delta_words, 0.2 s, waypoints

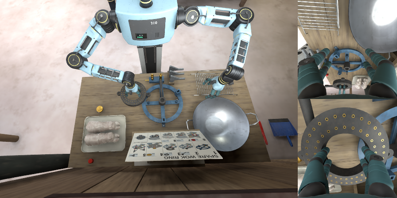R -164 938 403, -1 100 0, 100 1 -6, 78, tips 18 -52 136, 19 43 138, -19 43 138, -19 -51 136. L 344 852 374, -26 97 -1, 4 0 -100, 83, tips 19 50 131, 19 -50 131, -19 -50 131, -19 50 131. Base. Camera 1831, -5 93 35, 100 5 0

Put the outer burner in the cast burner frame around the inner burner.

R right 71 up 25 near 12 ccw 2 open 33t505456476i500558467m500560465r500448466 L away 1 tipaway 0 open 1t500500499i500500500m500500500r500500500 B500500500
